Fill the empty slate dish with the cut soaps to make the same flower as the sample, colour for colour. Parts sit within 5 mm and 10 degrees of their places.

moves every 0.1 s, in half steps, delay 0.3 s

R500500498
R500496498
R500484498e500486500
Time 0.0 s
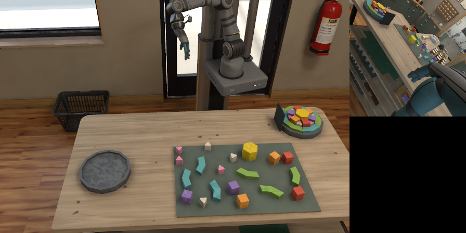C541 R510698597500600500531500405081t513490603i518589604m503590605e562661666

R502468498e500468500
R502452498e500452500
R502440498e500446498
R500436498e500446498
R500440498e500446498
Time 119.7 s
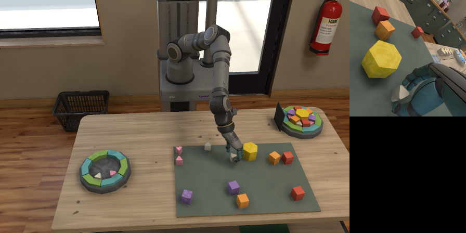C541 R556735462495600508556509417037t512515605i520564606m506564606e542654550

Rt500504500i500496500m500496500
R500498500t500506500i500494500m500494500
Rt500506500i500493500
Rt500506500i500493500m500494500
Rt500505500i500493500m500494500
Rt500505500i500493500m500494500
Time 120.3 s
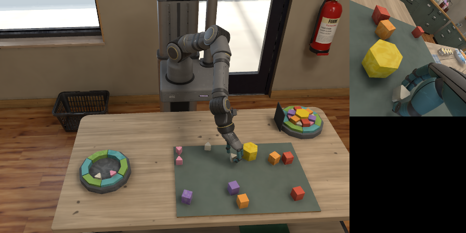C541 R556736462495600508556509417031t513517605i520561606m506561606e542654550

Rt500500499i500498499m500494499
Rt501505499i499497499m500498499
Rt501511497i499496498m499497498
Rt501516496i499494498m499496497
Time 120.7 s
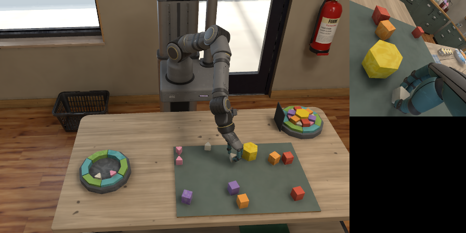C541 R556736462495600508556509417020t513522605i521554606m506555606e542654550

Rt501514496
Ri499493498m500494498
Ri499492498
hold
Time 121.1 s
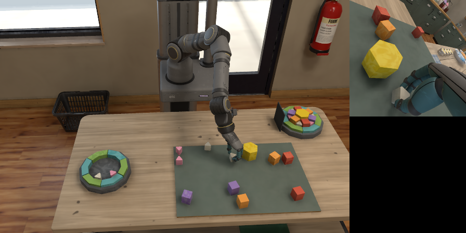C541 R556736462495600508556509417018t513523604i520553605m505554605e542654550

hold
R494478498
R482460497500502500500
R444450494500508500500e486478507
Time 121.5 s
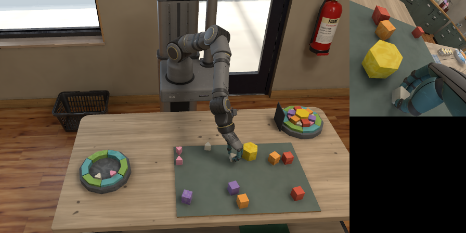C541 R556736462495600508556509417018t512523604i521553606m506554605e542654550

R402456490500516500500e476476501
R360468486500526500500e466476493
R335476483498534500500e459480486
R321484483498540500500e455486480
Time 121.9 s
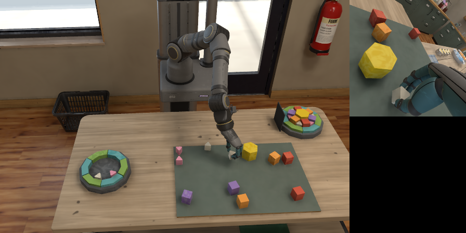C541 R553731462495600508555509417018t512523604i521553606m506554605e541652550

R317486482498544502500e455494474
R317488482500548502500e457502470
R316488484500550502500e457510466
R316488484498552502500e454518462
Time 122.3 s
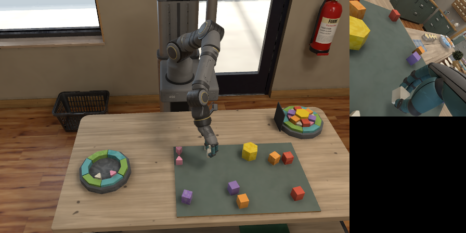C541 R529726459497600508539508408018t512523604i521553606m506554605e535649549

R317488482498552502500e450524458
R319488483498550502500e442530456
R321488483498546502500e434536453
R326490485498542500500e426542455
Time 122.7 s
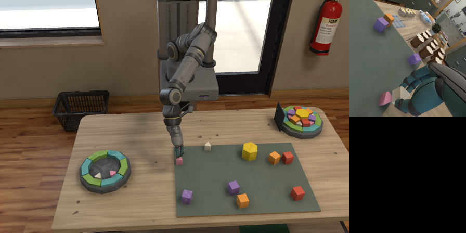C541 R494724456499600508508508401018t512523604i521553606m506554605e525651541

R336490485498536502500e422546459
R358496488498528502500
R382500489498520502500
R416508493498514500500
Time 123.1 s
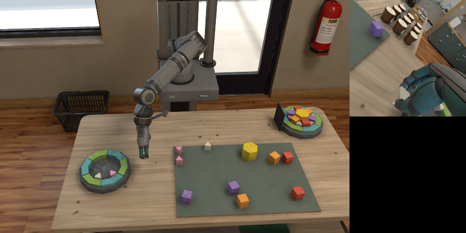C541 R468722453500600507484507402018t512523604i521553606m506554605e516655535

R444514496
R472512497500504500500
R488506500
hold
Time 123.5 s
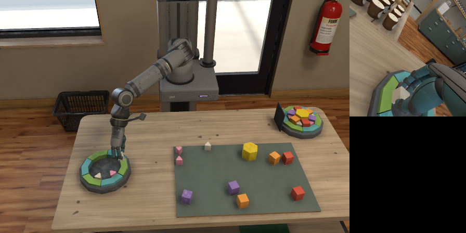C541 R446722451501600507470507405018t512523604i521553606m506554605e504662531

hold
R500500500
hold
hold
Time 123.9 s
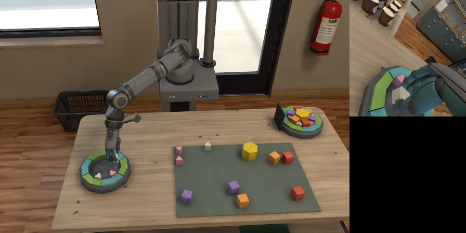C541 R443724451501600507469507405018t512523604i521553606m506554605e501664530

hold
R502500500
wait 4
R498502500498502500500
R496508500496504500500
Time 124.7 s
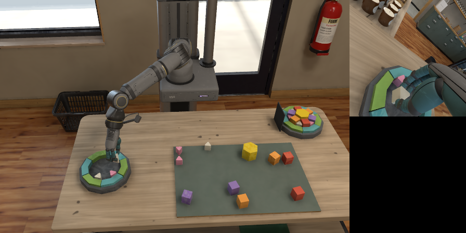C541 R443724451501600507469507405018t512523604i521553606m506554605e501664530

R496524498500504498500
R496536496506502496500
R498540494514500495500
R500534496516500495500
R504524498514500495500
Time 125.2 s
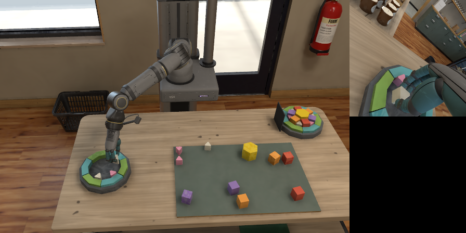C541 R443726451501600506467506406018t512523604i521553606m506554605e501664530

R506516500510500496500
R506510500
R504506500
hold
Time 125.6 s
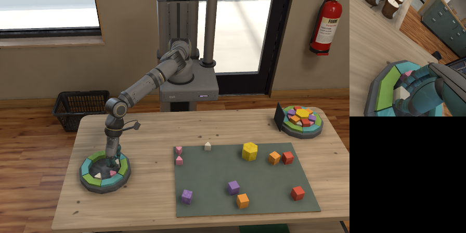C541 R443732450505599515467516407018t512523604i521553606m506554605e497671528

hold
R500500500
hold
Rt503512497
hold
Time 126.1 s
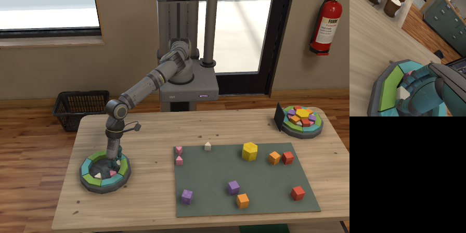C541 R444733450505599516468517407018t512523604i521553606m506554605e497672528

Rt501506499i499496499m500497499
Rt499500500i500499500m500501500
Rt499499500i500501500
Rt500499500i500502500m500502500
Rt500498500i500503500m500502500
